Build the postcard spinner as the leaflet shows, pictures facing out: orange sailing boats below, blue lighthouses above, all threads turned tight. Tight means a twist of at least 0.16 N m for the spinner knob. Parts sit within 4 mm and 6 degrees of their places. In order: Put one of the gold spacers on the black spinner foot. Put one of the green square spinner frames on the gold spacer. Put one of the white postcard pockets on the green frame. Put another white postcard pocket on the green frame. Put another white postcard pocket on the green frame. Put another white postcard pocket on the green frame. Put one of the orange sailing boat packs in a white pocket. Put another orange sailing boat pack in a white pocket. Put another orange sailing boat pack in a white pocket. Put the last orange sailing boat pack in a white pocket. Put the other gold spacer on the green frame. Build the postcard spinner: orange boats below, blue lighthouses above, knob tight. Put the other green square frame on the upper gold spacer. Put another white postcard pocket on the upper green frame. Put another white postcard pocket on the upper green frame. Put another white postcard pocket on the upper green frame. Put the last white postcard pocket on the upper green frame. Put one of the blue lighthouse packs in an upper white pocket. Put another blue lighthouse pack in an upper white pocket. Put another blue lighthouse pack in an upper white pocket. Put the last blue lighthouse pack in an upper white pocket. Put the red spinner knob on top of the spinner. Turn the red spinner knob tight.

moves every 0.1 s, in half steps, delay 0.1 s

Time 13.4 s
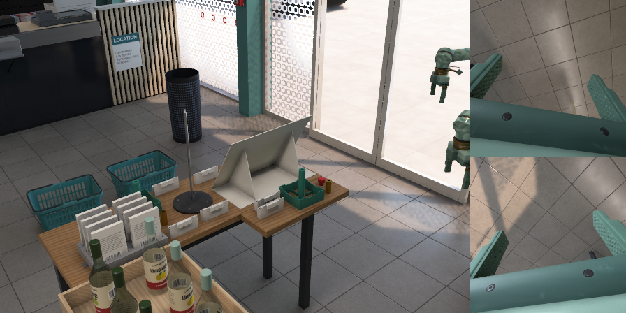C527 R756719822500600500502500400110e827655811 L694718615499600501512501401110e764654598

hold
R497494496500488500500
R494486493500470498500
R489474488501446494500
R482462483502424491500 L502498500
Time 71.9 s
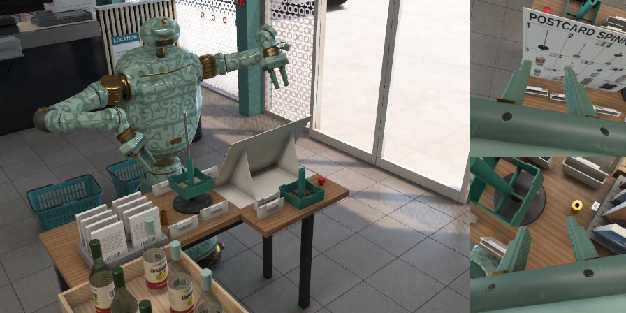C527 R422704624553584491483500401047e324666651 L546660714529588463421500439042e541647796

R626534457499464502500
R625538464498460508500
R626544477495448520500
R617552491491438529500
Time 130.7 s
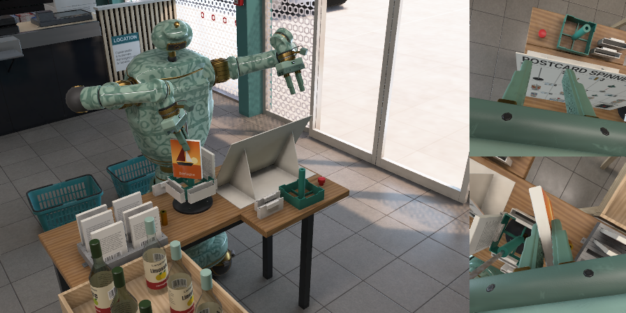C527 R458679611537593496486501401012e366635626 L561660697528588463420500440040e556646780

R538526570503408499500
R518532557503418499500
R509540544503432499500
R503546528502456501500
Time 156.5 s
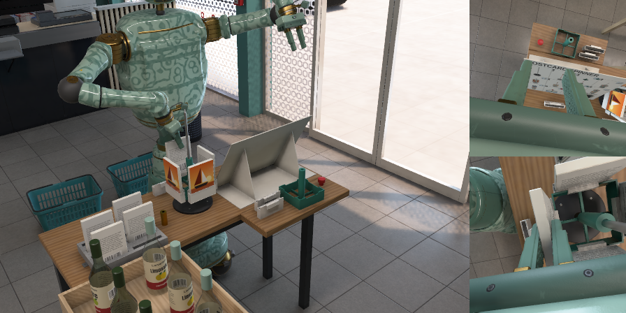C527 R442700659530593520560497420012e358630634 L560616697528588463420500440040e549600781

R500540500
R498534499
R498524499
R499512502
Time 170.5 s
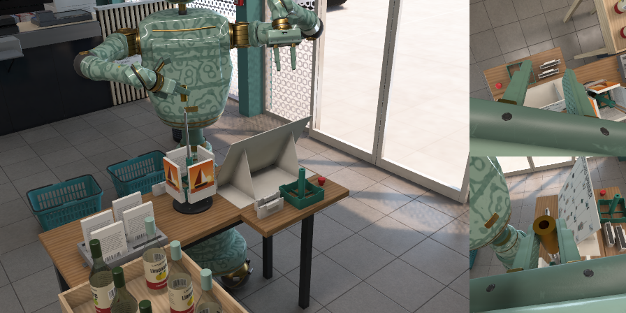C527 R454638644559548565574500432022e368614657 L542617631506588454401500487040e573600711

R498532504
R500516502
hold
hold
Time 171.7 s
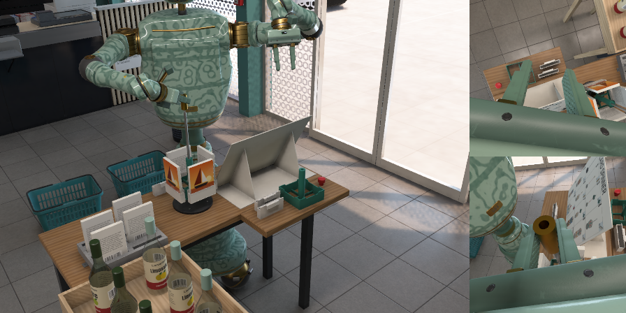C527 R453647645555547569579499438022e371618656 L541616631506588454401500487040e573600711

R500518500
R500516500500500498500
R498518500
R500524500
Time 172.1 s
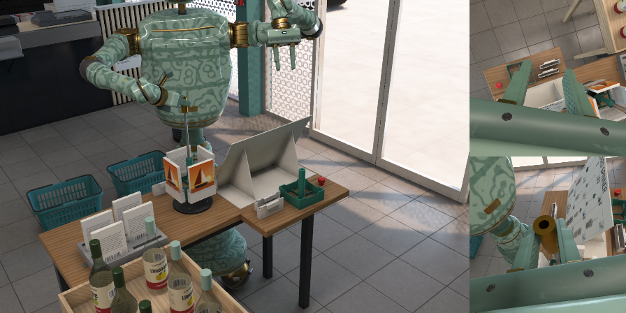C527 R453649645555546570579498439022e371619657 L541616632506588454401500487040e573600711

R500522500
R500516500500500502506
hold
hold
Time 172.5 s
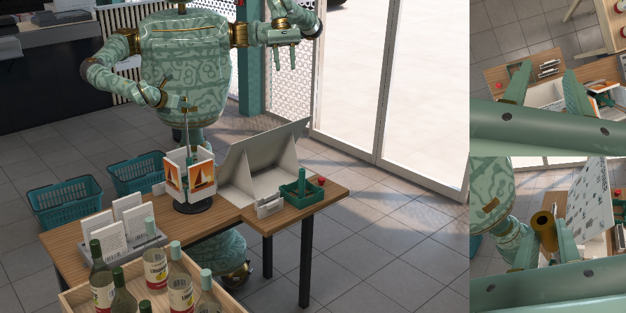C527 R453651645555545570579498439022e371620657 L541616632506588454401500487040e573600711

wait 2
R500498500
R500486500
R500474500
R498468502
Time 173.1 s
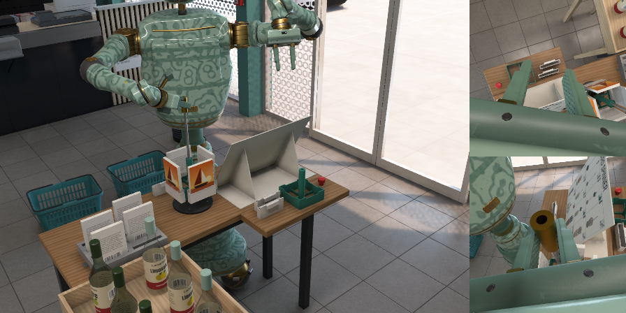C527 R453650645555546570579499439022e371620657 L541617631506588454401500487040e573600711

R498468502
R500472502
R500484502
hold
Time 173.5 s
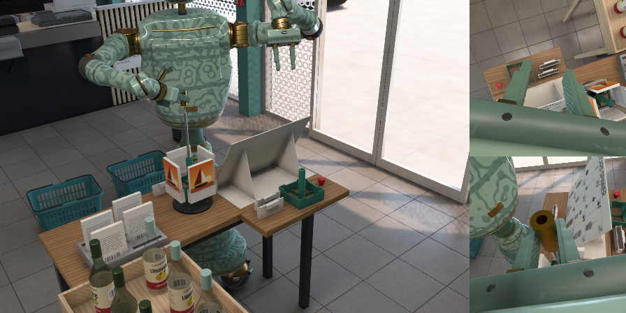C527 R453644645555546570579499439022e371617656 L541616631506588454401500487040e573600711

hold
hold
R500508500
R500518500
R502522502502500500500
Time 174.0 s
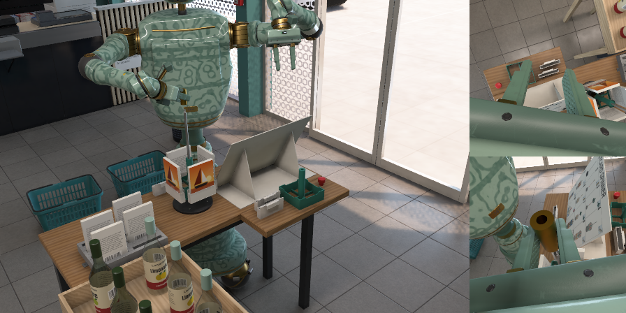C527 R453644645555546570579499439022e371617656 L541616631506588454401500487040e573600711

R502522502
R500520502
R500520500
R500520500
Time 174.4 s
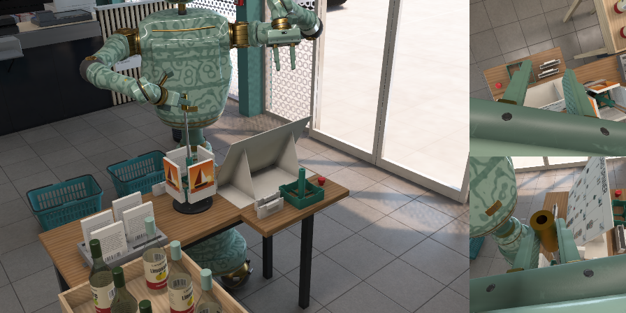C527 R453649645555546570579500439022e372619656 L541616631506588454401500487040e573600711

R500520502
R498518502
R498524502
R498520500
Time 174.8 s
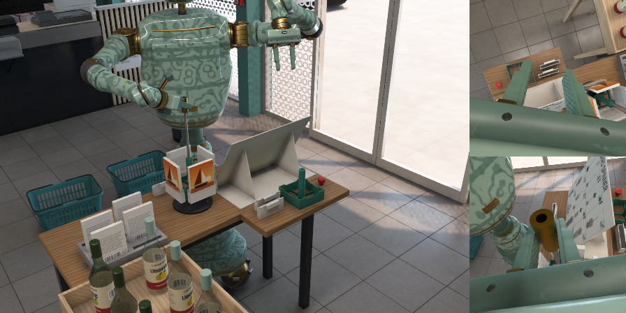C527 R453652645555545570579499439022e372621657 L541616632506588454401500487040e573600711

hold
hold
hold
R498498500
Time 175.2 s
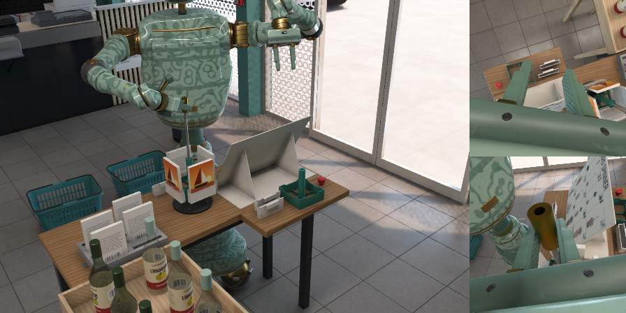C527 R453653645555545570579499439022e372622657 L541616632506588454401500487040e573600711

R498488500
R498474500
R500468500
R500468502
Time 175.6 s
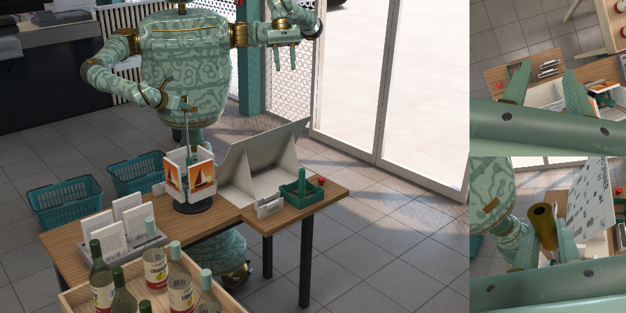C527 R453651645555546570579500438022e372621657 L541616631506588454401500487040e573600711

R500472502
R500482500
hold
R500498502
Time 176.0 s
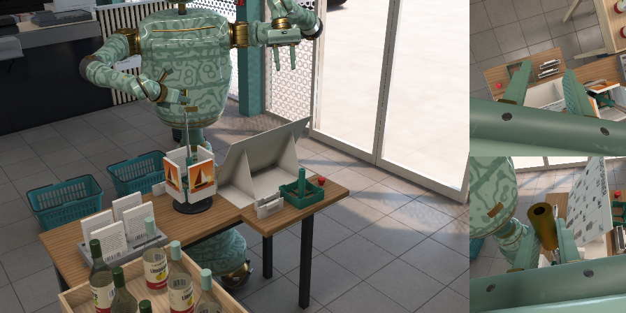C527 R453646645555546570579500438022e371618656 L541616631506588454401500487040e573600711

hold
R500500502502502500500
R500502500506514495500
R502506500509528491500
R500508498513534489500e441532519
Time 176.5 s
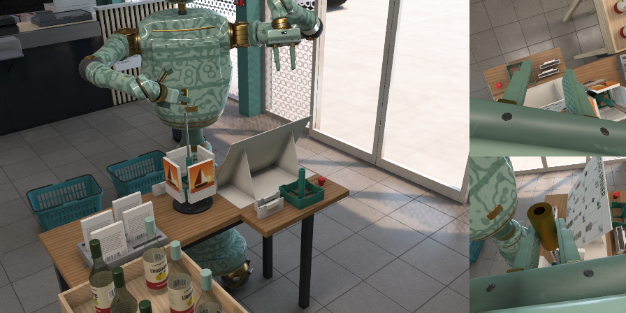C527 R454646645558544569576500436022e370619657 L542616631506588454401500487040e573600711

R500506498513534489500
R502502500507522493500
hold
hold
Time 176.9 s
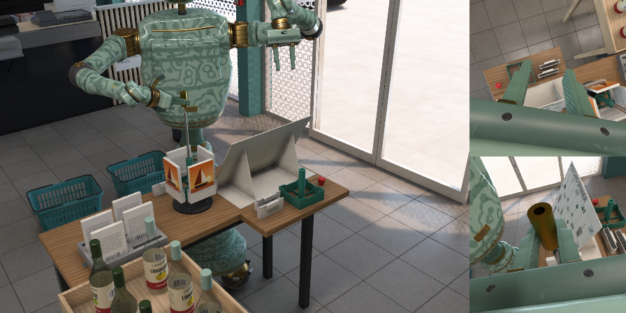C527 R454647645574535557561501421022e359625661 L541616631506588454401500487040e573600711

R500500500
hold
hold
R498500502
hold
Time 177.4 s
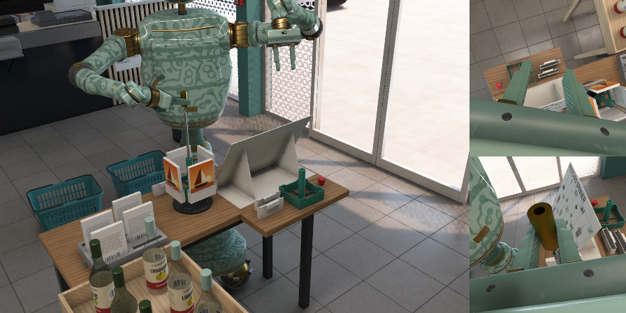C527 R454647645574535557561501420022e359625661 L541616631506588454401500487040e573600711

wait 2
R500508500
R500516500498500498500
R500520502
R498518502
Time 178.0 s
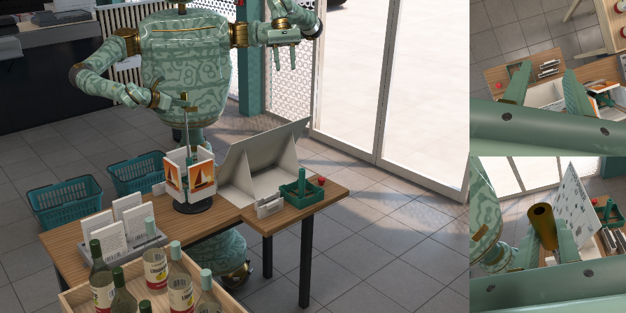C527 R454649645575535557561500421022e359626661 L541616631506588454401500487040e573600711

R498518502
R500516502
R500516502
R500518502
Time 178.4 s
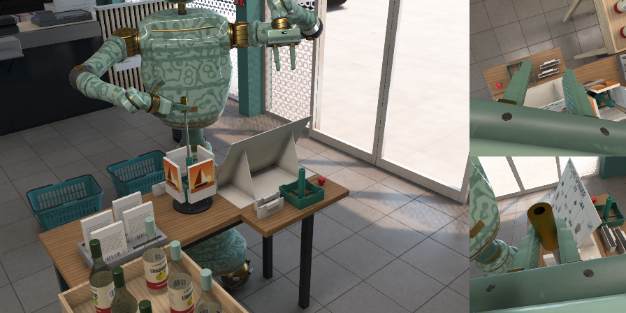C527 R454653645575534557561500420022e359628661 L541616631506588454401500487040e573600711

R500524502
R500524502
R500520502
R500514502
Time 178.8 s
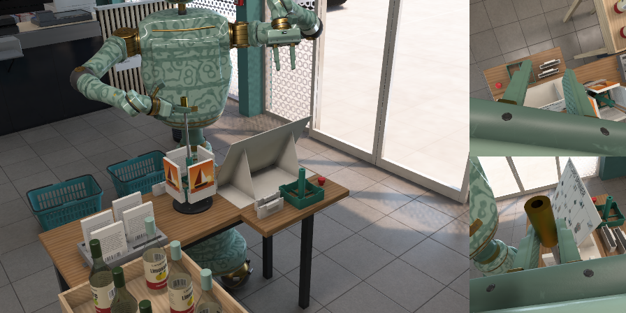C527 R454655645575534557561499420022e359630661 L541616631506588454401500487040e573600711

hold
hold
R500498502
R500486502
R500474502
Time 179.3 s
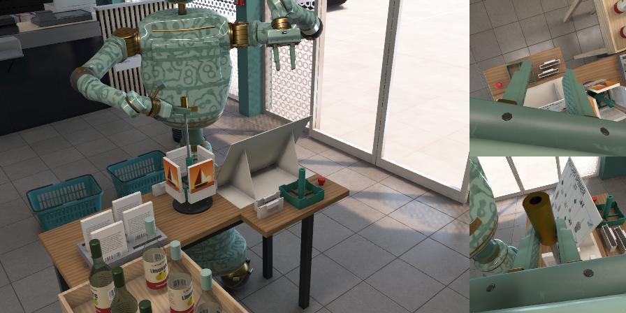C527 R454656645575534557560499420022e360630661 L541616631506588454401500487040e573600711

R500468502
R500468502
R498472500
R498484500
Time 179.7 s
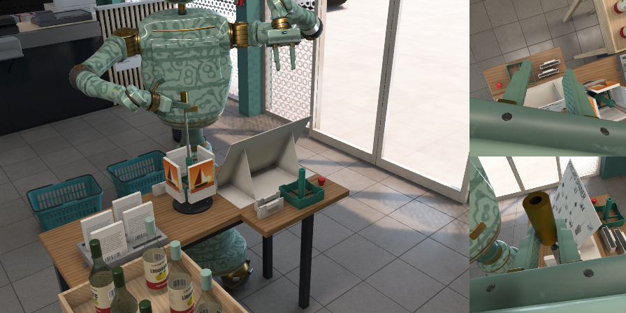C527 R454650645575535557561500420022e359627661 L541616631506588454401500487040e573600711

hold
R500498502
hold
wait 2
R500508500
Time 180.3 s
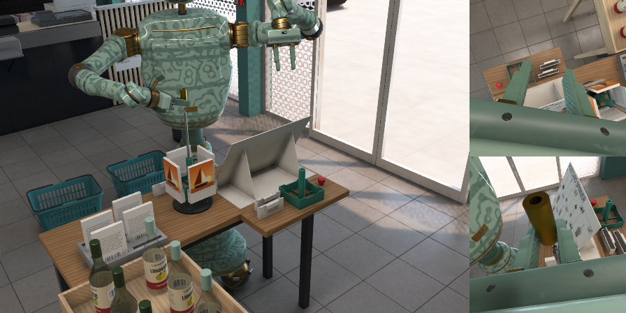C527 R454648645575535557561500420022e359626661 L541616631506588454401500487040e573600711

R500518500
R500522500502500500500
R500522500
R500522500
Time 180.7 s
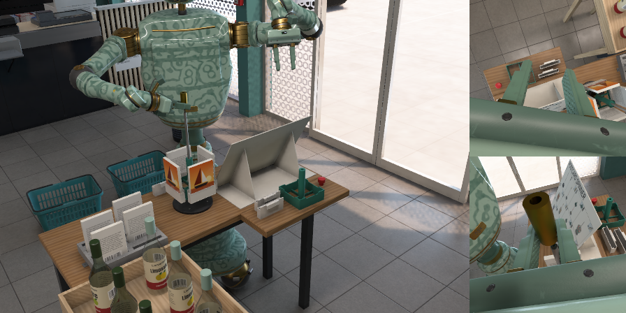C527 R454652644575534557561500420022e359628661 L541616631506588454401500487040e573600711

R500520502
R500518502
R500520502
R500520500
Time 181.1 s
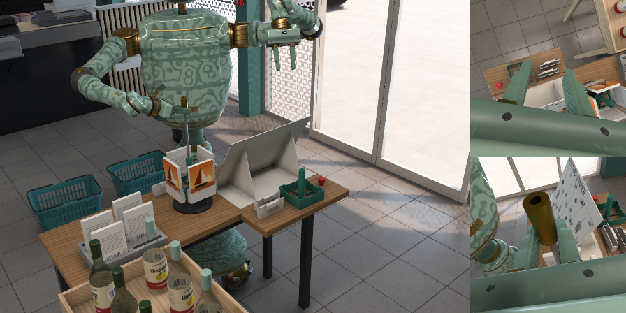C527 R454656645575534557561500421022e360630661 L541616631506588454401500487040e573600711

R500526500
R500520500
hold
hold
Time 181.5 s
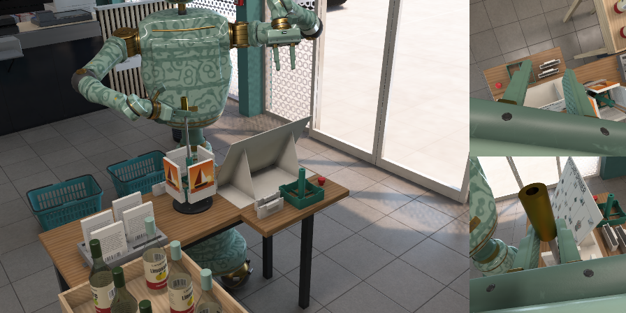C527 R454658645575533557561500421022e360632661 L541616631506588454401500487040e573600711

R500498500
R500488500
R500474500500500500500
R498468502
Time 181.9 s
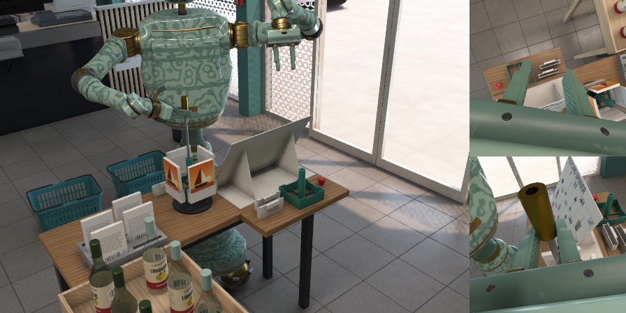C527 R454657644575534557561500420022e360631661 L541617631506588454401500487040e573600711

R498468502
R500472502e496482498
R500482502
hold
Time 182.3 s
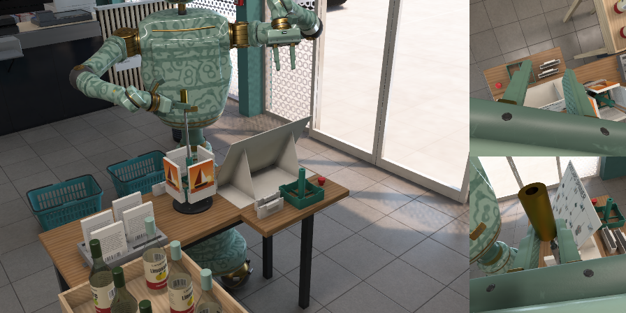C527 R454651645575534557561500420022e359628661 L541616631506588454401500487040e573600711

hold
hold
R500508500
R500516500
R500520502502502498500
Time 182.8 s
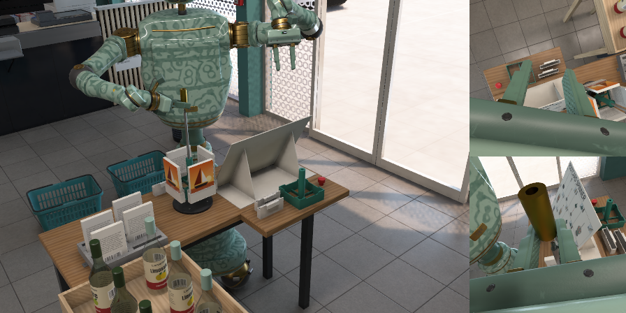C527 R454651645575534557561500420022e359627661 L541616631506588454401500487040e573600711

R500520502
R498520502
R498518502
R500516502
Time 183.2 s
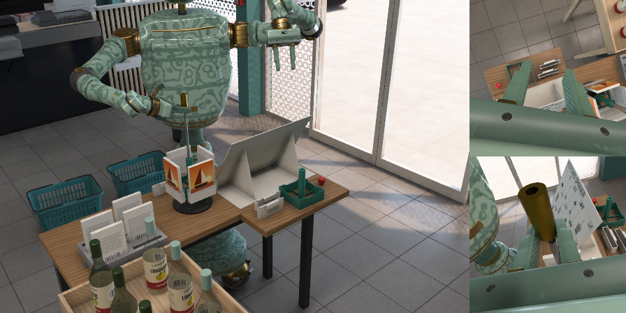C527 R454655645576532557560500420022e359630662 L541616631506588454401500487040e573600711

R500516502
R500518502
R500518502
R500524502
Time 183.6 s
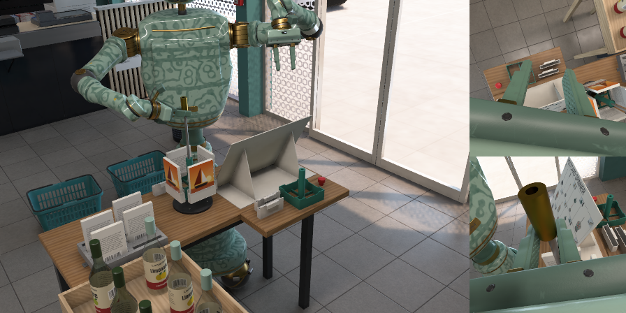C527 R454658645576532557560500420022e360632662 L541616631506588454401500487040e573600711

R500524502
R500518502
hold
R498500502
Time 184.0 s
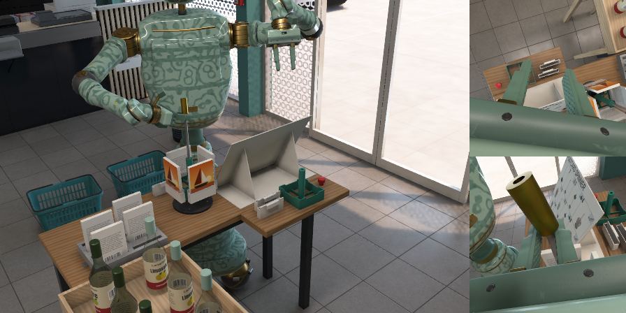C527 R454662645576532557560500420018e360634662 L541617631506588454401500487040e573600711

hold
hold
hold
L476506504496514500505
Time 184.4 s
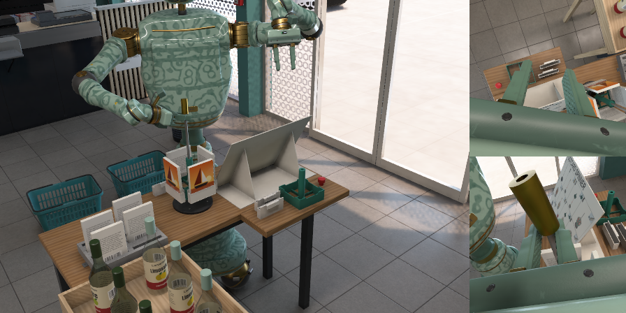C527 R454662645576533557560500420018e360634662 L541616631506588454401500487040e573600711

L448512507492532501514
L415520509486552501500
L387526512482568504505
L369532515481578508500
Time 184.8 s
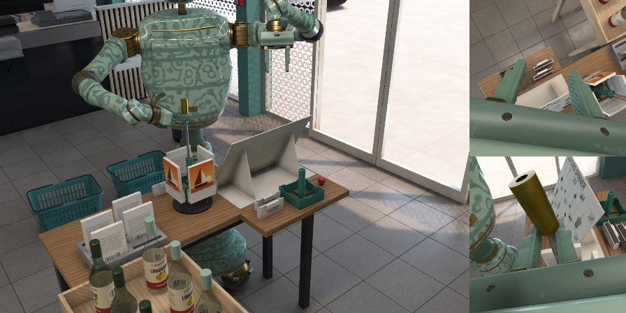C527 R454662645576533557560500420018e360634662 L531619632496586449400500508054e574604711

L363534520479582510500
L357534523481586514500
L358532527483586518500
L358532528486586519500
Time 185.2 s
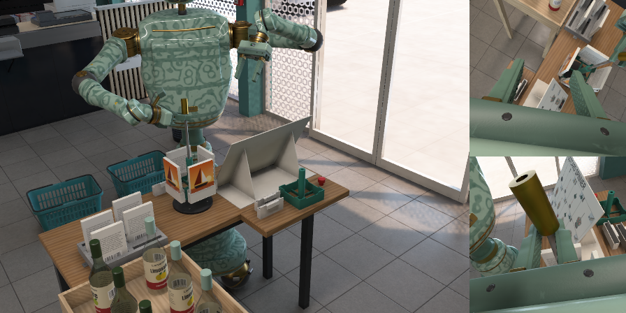C527 R454662645576533557560500420018e360634662 L503626636461577450422500562059e573613708

L362534530488582521500
L370536527492576521500
L383536522494564519500
L411536514497540512500
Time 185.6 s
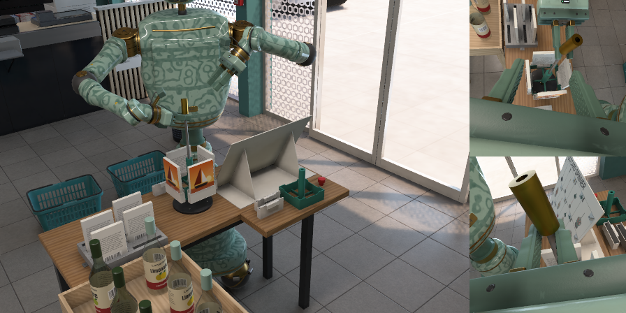C527 R454662645576533557560500420018e360634662 L475633641429566477470500595059e564624698

L442532507499518506500
L474518502
L492506503
hold
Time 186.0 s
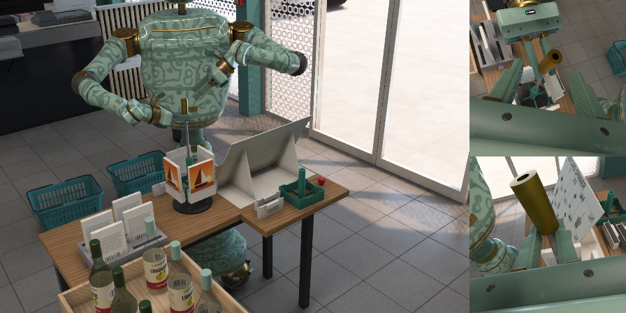C527 R453662645576533557560500420018e360634662 L461640643422562491488500599059e556630692

hold
L488514499
L474528496
L464534497502500502500
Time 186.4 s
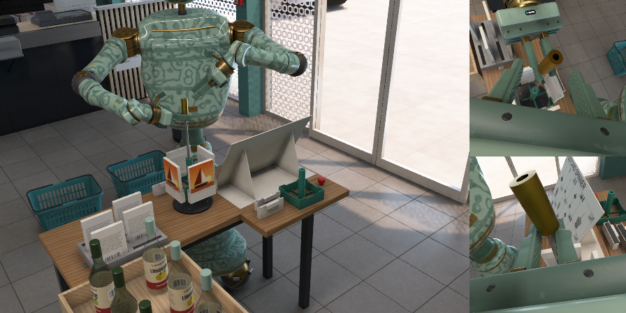C527 R454662645576533557560500420018e360634662 L460641643422562490488500599059e556631691

L462534497
L462534497500500500500
L466530497
L480518500
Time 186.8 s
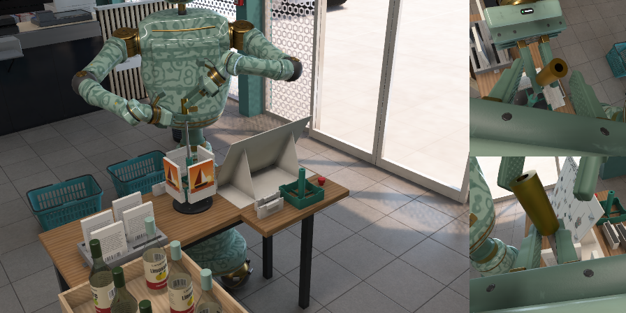C527 R454662645576533557560500420018e360634662 L452648642421561491488499599059e551635688

hold
hold
L502498502500500500493
hold
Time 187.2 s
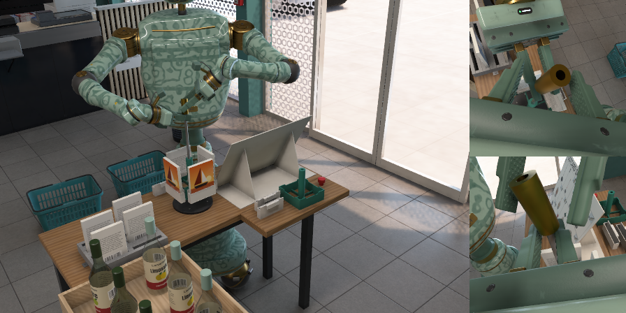C527 R454662645576533557560500420018e360634662 L450651642422561491488500599059e549636688

L500500500500500500493
hold
L500500502500500500495
L500498502
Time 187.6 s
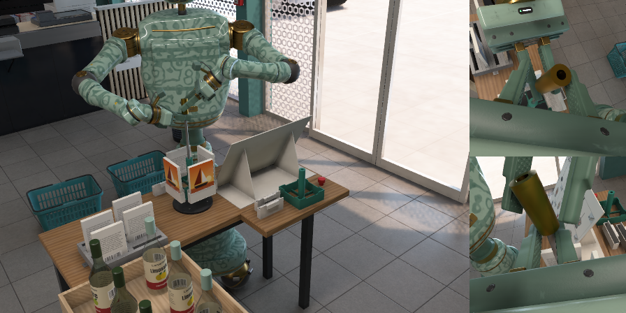C527 R454662645576533557560500420018e360634662 L450651641422561491488499599045e549636688

hold
L498498500500500500493
hold
L500500502500500500495
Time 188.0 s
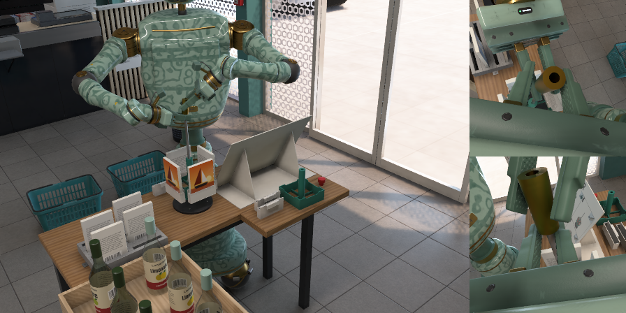C527 R454662645576533557560500420018e360634662 L450651642422561491488499599033e549636688

hold
hold
L500498500500500500493
hold
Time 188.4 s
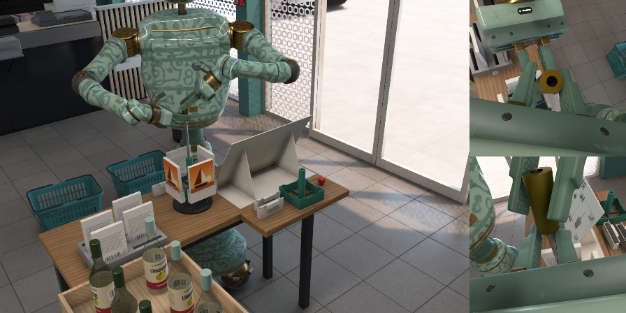C527 R454662645576533557560500420018e360634662 L450651642422561491488499599028e549636688

L500498500500500500494
hold
hold
hold
R500500500500500500524
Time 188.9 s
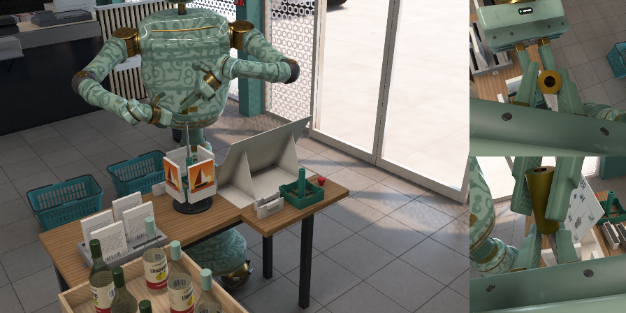C527 R454662645576533557560500420018e360634662 L450651641422561491488499599023e549636688

hold
hold
hold
R492496495 L498500502500500496500
R477488484 L498500500501500488500
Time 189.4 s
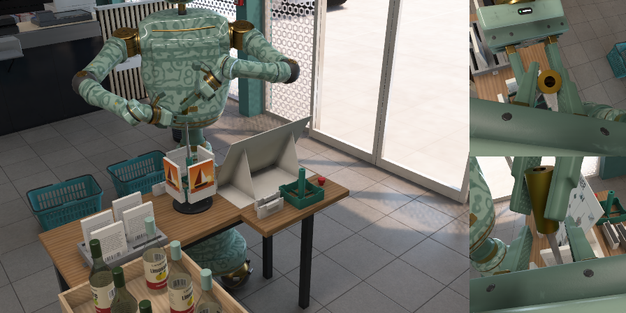C527 R454662645576533557560500420042e360634662 L450651641422561491488499599023e549636688

R462482473498504500500 L496502500502500482500
R451480466498510502500 L496502500502500480500
R445486465495526508504 L496502500502500480500
R443494469492552519500 L496500500502500482500
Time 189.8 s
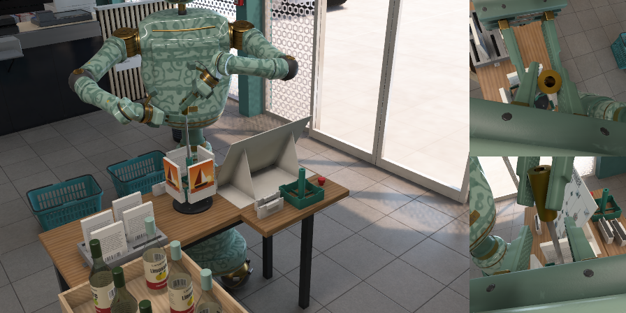C527 R446659639577533554557500418042e356631663 L449651641429570492488499599023e546631684

R435498470490574525503 L496502500501500484500
R427502466492586529500 L498506500
R414504459497588530500 L500510500
R401506448501588532500 L500512500
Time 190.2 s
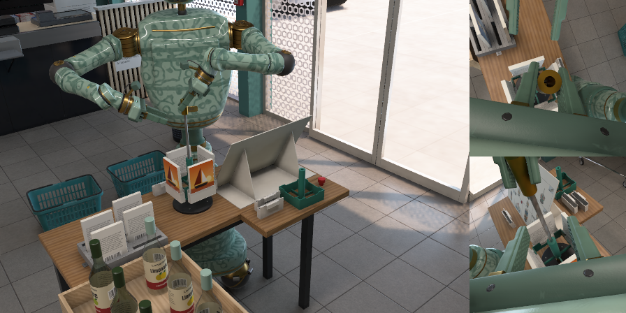C527 R433659633586550511513501401049e334625676 L448652641437577493488499599023e543626681

R388506441507588530500 L500510500
R376506439512590527500 L500510500
R368504441516590527500e475462534 L500508500
R367502445522590526500e491468515
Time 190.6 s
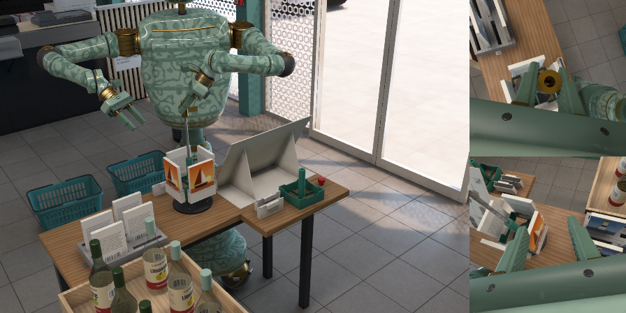C527 R410661621564568464450501413049e322615689 L449654641437577493488499599023e543628682

R371498451526588522500
R376496459526586518500
R395496469523574514500
R422496481521558508500
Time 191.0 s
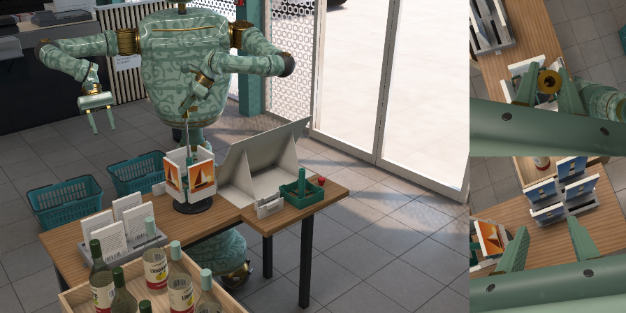C527 R382661611524583449409501459049e320610691 L449655641437577493488499599023e543628682

R453496490514536505500
R480498496
R496500500502504502500
hold
